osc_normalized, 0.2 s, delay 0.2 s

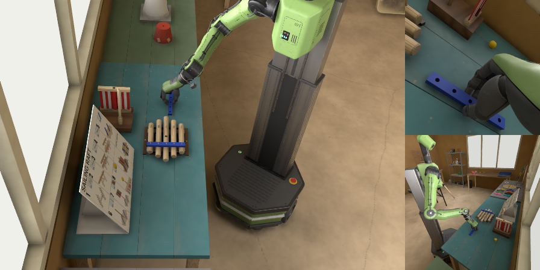R 336 -433 15, 0 0 -100, 60 -80 0, 17, tips 14 27 125, 24 59 126, 6 59 125, -10 41 66. Base. Camera 1653 497 1482, -61 -33 -72, -56 83 8

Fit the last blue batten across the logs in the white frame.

[0.002, 0.000, 0.038, -0.003, -0.002, -0.006, 0.98, 0.000, 0.000, 0.000, 0.000, 0.000, 0.000, -0.004, -0.007, -0.004, 0.000, 0.000, -0.012, 0.000, 0.000, 0.000]
